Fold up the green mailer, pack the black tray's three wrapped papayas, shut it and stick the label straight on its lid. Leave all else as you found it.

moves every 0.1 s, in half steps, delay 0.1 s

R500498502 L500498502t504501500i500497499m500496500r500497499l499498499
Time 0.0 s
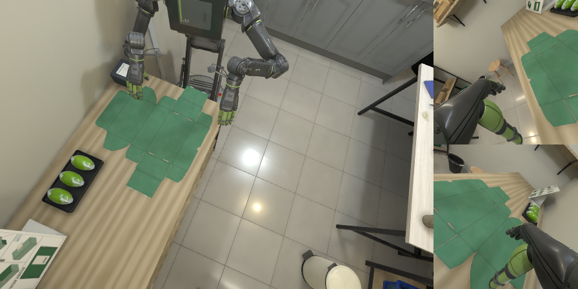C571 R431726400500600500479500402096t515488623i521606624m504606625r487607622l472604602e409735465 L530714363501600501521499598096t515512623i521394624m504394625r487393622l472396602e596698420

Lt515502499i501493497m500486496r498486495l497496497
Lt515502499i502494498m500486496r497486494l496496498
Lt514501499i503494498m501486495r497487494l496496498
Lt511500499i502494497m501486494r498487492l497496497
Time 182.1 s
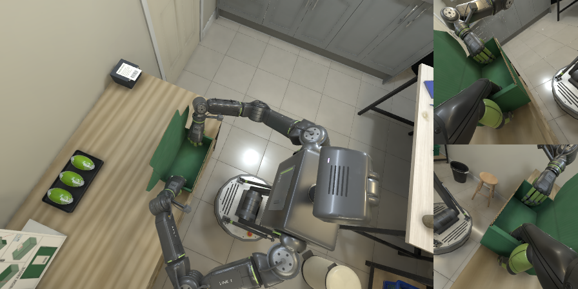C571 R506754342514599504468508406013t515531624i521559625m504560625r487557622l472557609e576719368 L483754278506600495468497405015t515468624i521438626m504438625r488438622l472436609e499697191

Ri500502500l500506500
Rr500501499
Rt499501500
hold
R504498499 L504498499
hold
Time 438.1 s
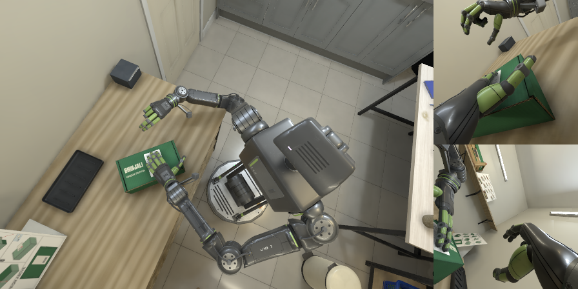C571 R445708341422532446504417445070t514505624i524589625m507589625r490540566l479539560e549735385 L464749298486597518558523422081t615445547i527355594m504343597r482353596l460377585e533698213

L506514493i501509509m499509510
L505502495492500490500i501506507m499509510
L505486497493500488500i502504505m499509510r501508508
L505470495495498488500i501503504m500509510r502506506
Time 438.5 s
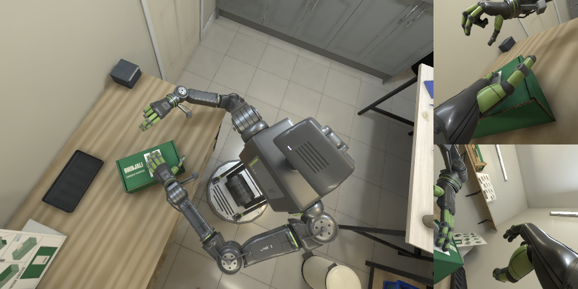C571 R445708341422532446504417445070t514505624i524589625m507589625r490540566l479539560e549735385 L464748298486597518558522422079t615445547i527357597m504345600r482356598l460377585e533697213

L507452489496496491500m500508509r502502503
L507438481500496492500i499498498m501504503r501498499e495462486
L503434470504498493500i499497496m501496496r499495495e499460477
L502440457506498493500m500493493r499496495e508472469
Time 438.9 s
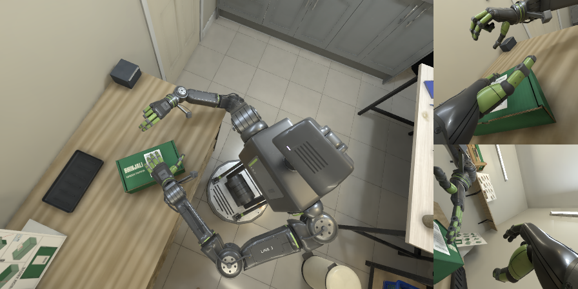C571 R444708341422532446504417445070t514505624i524589625m507589625r490540566l479539560e549735385 L465737295493598517562518423073t615445547i528359600m504354610r484359602l460377585e532690209

L498444440505498495500i499498498m500494494r499497496
L497448425507500496500
L495454410507502496500m500499498
L493458393507502498500
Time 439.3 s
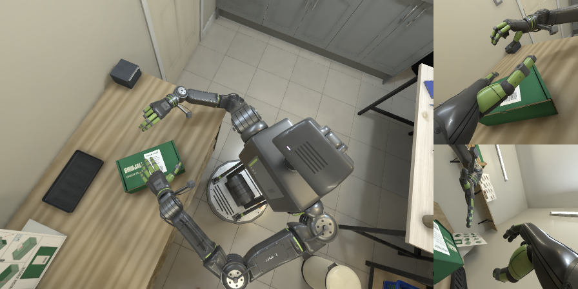C571 R444708341422532446504417445070t514505624i524589625m507589625r490540566l479539560e549735385 L464727284496598521563519425078t615445547i527356597m504347603r483356598l460377585e535687202

L492462379509502498500
L489466366509502498500
L492476389507502498500e524498469
L499488446
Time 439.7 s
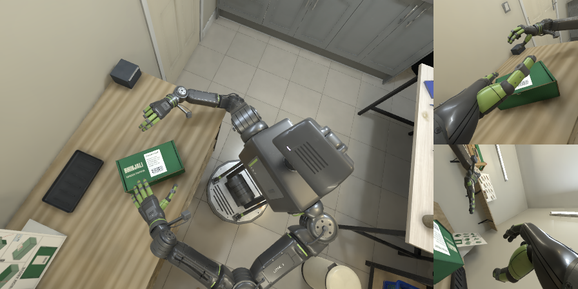C571 R445708340422532446504417445070t514505624i524589625m507589625r490540566l479539560e549735385 L462718255498596528562523425078t615445547i527356597m504347602r483356598l460377585e543688190

L500496490500500500500
hold
hold
L504498499
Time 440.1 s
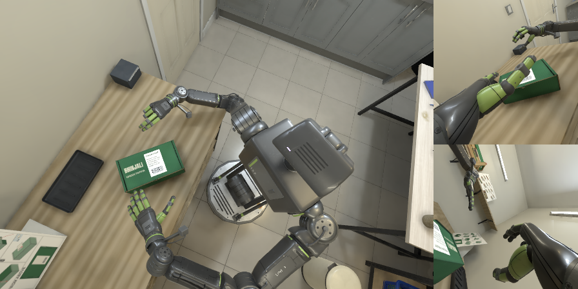C571 R444708341422532446504417445070t514505624i524589625m507589625r490540566l479539560e549735385 L461718252498596529562523425078t615445547i527356597m504347602r483356598l460377585e544688190

hold
hold
hold
hold
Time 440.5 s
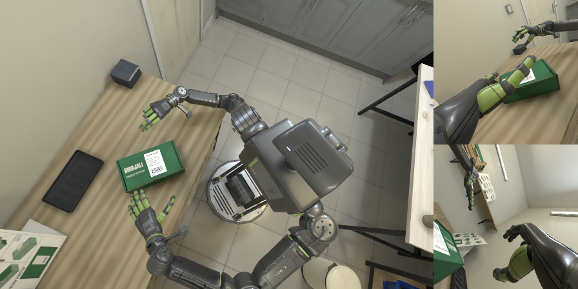C571 R444708341422532446504417445070t514505624i524589625m507589625r490540566l479539560e549735385 L462718252498596529562523425078t615445547i527356597m504347602r483356598l460377585e544688189

hold
hold
hold
hold
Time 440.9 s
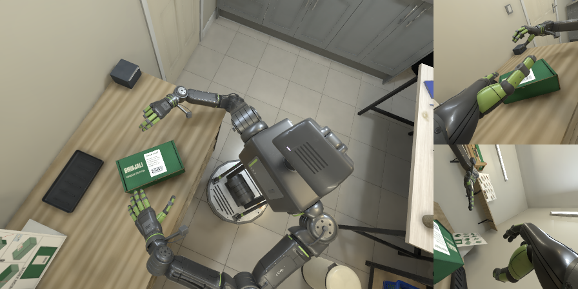C571 R444708341422532446504417445070t514505624i524589625m507589625r490540566l479539560e549735385 L462718252498596528562523425078t615445547i527356597m504347602r483356598l460377585e544688189

hold
hold
hold
hold
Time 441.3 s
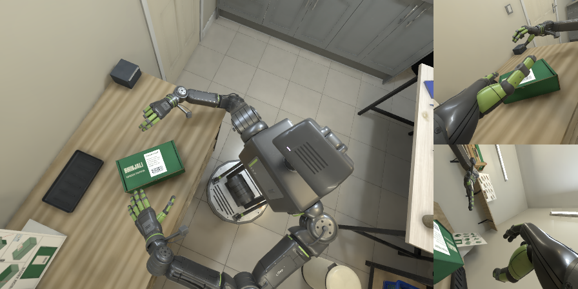C571 R444708341422532446504417445070t514505624i524589625m507589625r490540566l479539560e549735385 L462718252498596528562523425078t615445547i527356597m504347602r483356598l460377585e544688189

done
